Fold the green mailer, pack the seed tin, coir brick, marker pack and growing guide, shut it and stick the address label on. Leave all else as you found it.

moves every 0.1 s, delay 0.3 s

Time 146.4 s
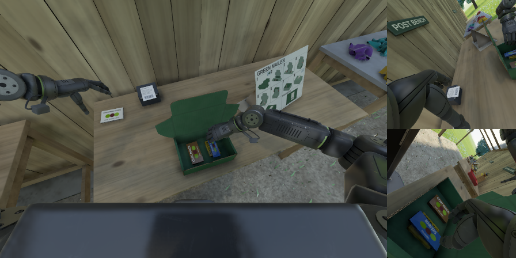C558 R526635320490597524405498470041t512512605i518566606m503564605r489561602l477563592e611580276 L414592334512598515445519419080t513511603i518413605m503411606r489410602l476412586e371546240 E500558

R580499470488526495500 L456546550494468503500
R580499470488526495500 L456547550493468502500
R580499471488526496500 L455548550493468502500
R567499475490521497500t500501500 L459551547494471501500
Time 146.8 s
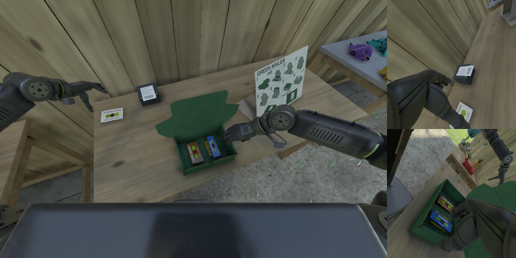C558 R547629312501599515400502493051t512507605i518571605m504570605r489571602l477573592e623568261 L399607350504599511475511404080t513511603i518413605m503411606r489410602l476412586e373564251 E500558

R543499484493514498500 L465558540495475501500
R520499492 L475566529497481501500
L486574517
L494565507499495502500
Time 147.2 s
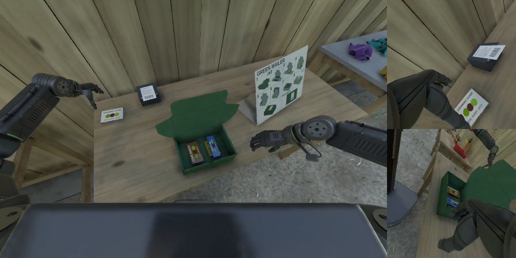C558 R572629303507600502402507521051t512507605i518571605m504571605r489571602l477573592e629554243 L384622366501600503509503400080t513511603i518413605m503411606r489410602l476412586e382578267 E500558

L498543501500498502500
hold
L500505498
R500500498
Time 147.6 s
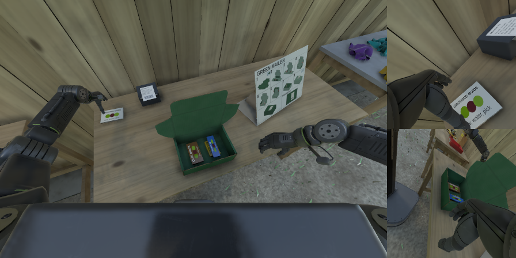C558 R577629301508600498404509526050t512508605i518571605m504571605r489571602l477573592e629552240 L378644374501600500525499403080t513511603i518413605m503411606r489410602l476412586e394586278 E500558

hold
R500500499
hold
hold
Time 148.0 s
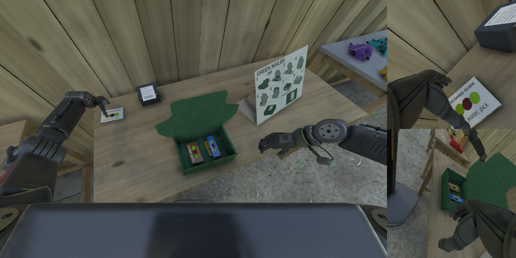C558 R577629301508600498404509526050t512508605i518571605m504571605r489571602l477573592e629552240 L378649374500600500526500403080t513511603i518413605m503411606r489410602l476412586e396588280 E500558

R501500499 L501498499
hold
hold
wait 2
Lt500501500i500497499
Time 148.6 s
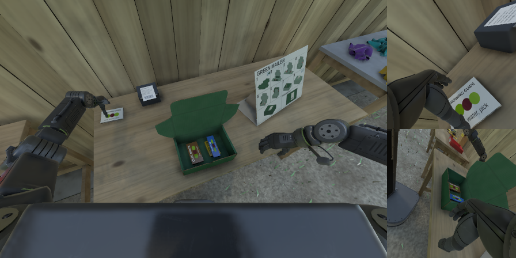C558 R577629301508600498404509526050t512508605i518571605m504571605r489571602l477573592e629552240 L378649374500600500526500403080t513511603i518413605m503411606r489410602l476412586e396588280 E500558

Lt500505498i500491496m500496498r500498499
Lt500513493i500484491m500489493r500492496l500496497
Lt499517489i500482488m500483489r501487492l499490492
Lt499515488i500484487m500483488r501486490l499487489
Li500491491r500486489l498487488
Li500495495
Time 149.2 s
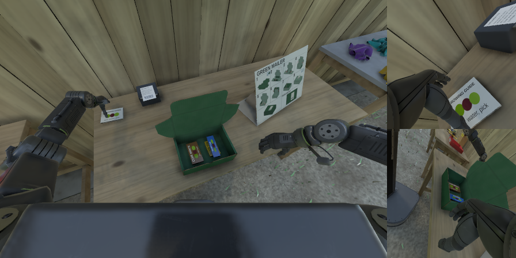C558 R577629301508600498404509526050t512508605i518571605m504571605r489571602l477573592e629552240 L378649374500600500526500403080t512516601i518406602m503407603r489408601l476412585e396588280 E500558

Lt501502498m500498498
Ll499497496
L501508499501500500500t501495505i500505505m500506505r500506505l501506506
L503523499503500501500t500490508i500511508m500512509r500512509l501511510
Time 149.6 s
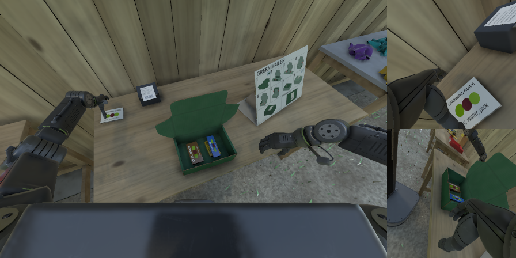C558 R577629301508600498404509526050t512508605i518571605m504571605r489571602l477573592e629552240 L378649374500600500526500403080t512530590i518391590m503390592r489391589l475399575e396588280 E500558

L503535498504500501500t500489508i500513509m500512509r500512509l501511510
L503537498t500491506i500514509m500513508r500512508l501510508
L502529498i500512507m500512506r500512506l501510506
L501517499t500496503i500511506m500512505r500512504l500509505
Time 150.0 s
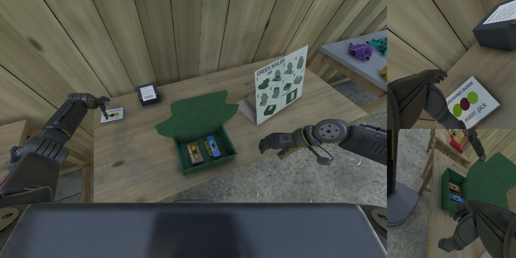C558 R577629301508600498404509526050t512508605i518571605m504571605r489571602l477573592e629552240 L379653374500600501525502403080t512525595i518397596m503397597r489397594l476406581e397588280 E500558

Lt500496502i500513503m500511502r500511502l500504502
Lt500494503i500511502m500510501r500508501l500502501
Lt500492503i500504500m500505500r500506501
Lt500497501m500500501r500506500l500501501
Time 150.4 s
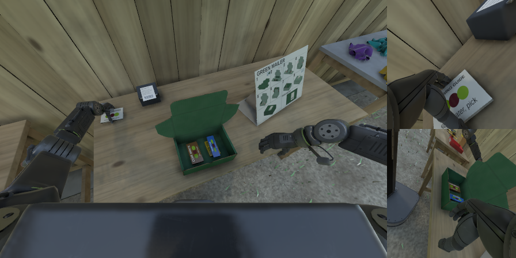C558 R577629301508600498404509526050t512508605i518571605m504571605r489571602l477573592e629552240 L379662374499600504525504403080t513517600i518411604m503412605r489412601l477419589e402592282 E500558

Lt500493502i500503501r500501500
Lt500489503i499507502m500502500r500501500
Lt499488503i499508502m500504500r500503501
hold
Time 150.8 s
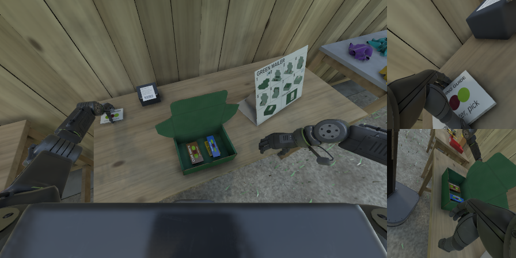C558 R577629301508600498404509526050t512508605i518571605m504571605r489571602l477573592e629552240 L379662374499600504526504403080t513515601i518417605m503417605r489418602l477420590e403592283 E500558

Lt499490502
Li500509501r501503501
L500498499t498491502
L500486499
L500470499
L499449499r500502500e471484483
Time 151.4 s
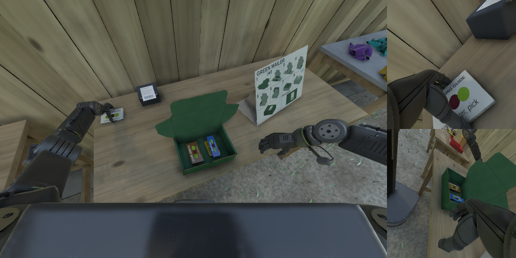C558 R577629301508600498404509526050t512508605i518571605m504571605r489571602l477573592e629552240 L379662374499600503525503403080t513512602i518416605m503416605r489416602l477421590e403592283 E500558

L500434498e467477482
L502426494500501500500
L506428488500504500500
L515445474500514500500
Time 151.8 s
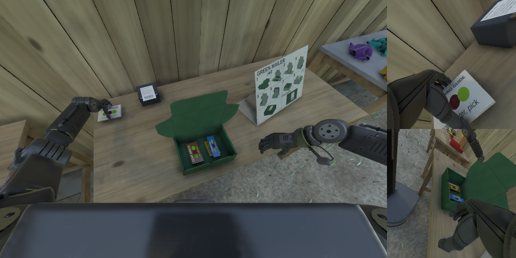C558 R577629301508600498404509526050t512508605i518571605m504571605r489571602l477573592e629552240 L379652374499600504526504403080t513513602i518417605m503416605r489416602l477421590e398590279 E500558

L524466459499526499500
L531484445499535499500
L535493438498539499500
L537498435498540499500
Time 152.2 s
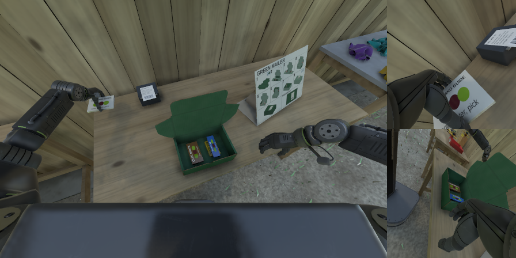C558 R577629301508600498404509526050t512508605i518571605m504571605r489571602l477573592e629552240 L380633371498600504522504402080t513513602i518416605m503416605r489416602l477421590e387582272 E500558

L538500434498540499500
L539500434498540499500t498492502i500509502r500503501
L538499434499540499500
L538499434499540500500
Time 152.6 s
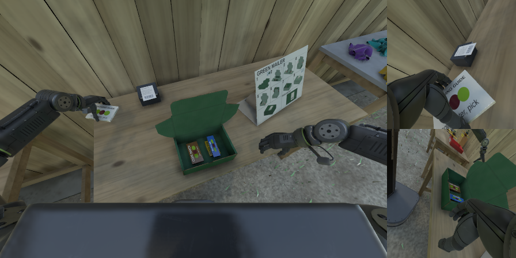C558 R577629301508600498404509526050t512508605i518571605m504571605r489571602l477573592e629552240 L393629351499600503477503403080t513513602i518416605m503416605r489416602l477421590e377574257 E500558

L538499434499540500500
L538499434498540500500t499491502r501501500
L538499435498540500500
L538499435498540500500
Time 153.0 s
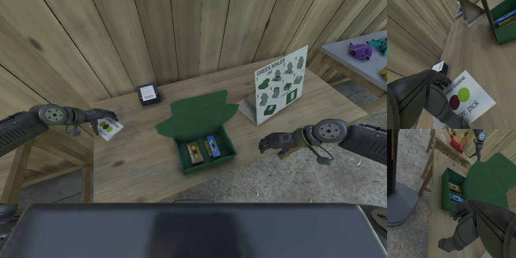C558 R577629301508600498404509526050t512508605i518571605m504571605r489571602l477573592e629552240 L403629333500600502442502419080t512513602i518417605m503416606r489416603l477421590e372562246 E500558

L536500438499538500500
L526500454499528499500
hold
L505499490
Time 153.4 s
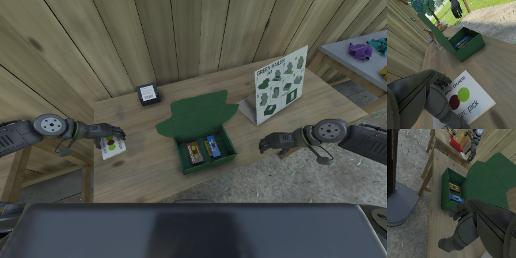C558 R577629301508600498404509526050t512508605i518571605m504571605r489571602l477573592e629552240 L415629312499600501413500451080t512513602i518417605m503416605r490416602l477421590e370551241 E500558

Lt500493501r499502500
hold
hold
Li500510501r500503501 B498497502
